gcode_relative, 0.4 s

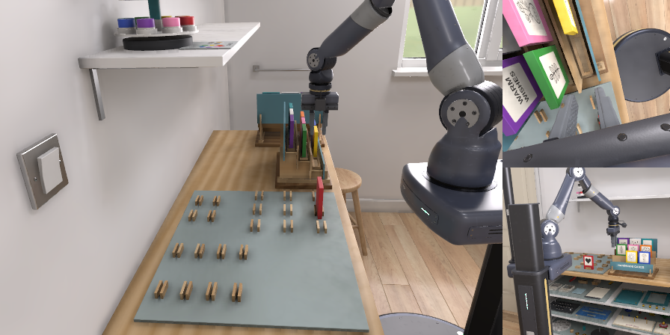R 338 -332 196, 0 0 -100, -99 13 0, 26. Base. Camera 595 812 581, -3 -91 -40, -100 5 -2

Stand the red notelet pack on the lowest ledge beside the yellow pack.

G91 G1 X13.1 Y83.5 Z-21.5 A-0.3 B0.0 C0.5 S26.4
